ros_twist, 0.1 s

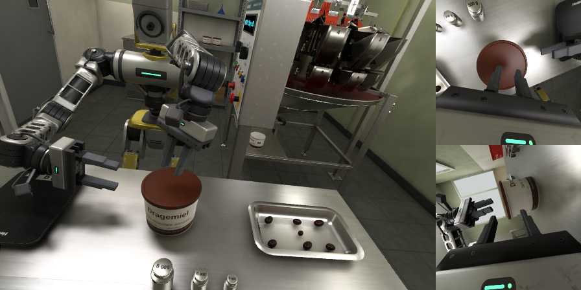R 599 24 1008, 7 99 -14, -1 -14 -99, 50. L 607 158 1061, 11 -23 -97, -54 -83 14, 28. Camera 1008 204 1355, -86 10 -50, 2 99 15

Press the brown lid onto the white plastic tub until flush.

right_twist: {linear: {x: 0.000, y: 0.000, z: 0.000}, angular: {x: 0.00, y: 0.00, z: 0.00}}
right_gripper: {position: 0.050}
left_twist: {linear: {x: -0.005, y: 0.007, z: -0.009}, angular: {x: 0.02, y: -0.04, z: -0.22}}
left_gripper: {position: 0.028}
